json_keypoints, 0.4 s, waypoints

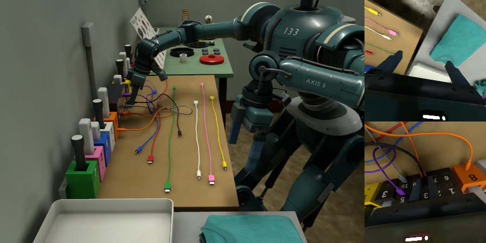R 537 -302 88, 32 -13 -94, 37 93 0, 16. L 428 328 180, 21 -3 -98, 14 99 0, 110. Base. Camera 835 1015 638, -32 -84 -43, -93 36 -2
{"right": {"points": [498.7, -286.9, 200.6, 530.6, -319.1, 88.0, 543.9, -285.8, 88.0]}, "left": {"points": [402.7, 331.8, 297.1, 437.3, 392.5, 179.9, 418.4, 263.9, 179.8]}, "base": [0.0, 0.0, 0.000]}

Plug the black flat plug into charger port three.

{"right": {"points": [499.2, -293.5, 200.1, 533.9, -318.5, 87.6, 541.6, -300.0, 87.6]}, "left": {"points": [402.2, 331.3, 297.6, 437.1, 392.3, 180.6, 418.6, 263.6, 180.3]}, "base": [0.0, 0.0, 0.001]}
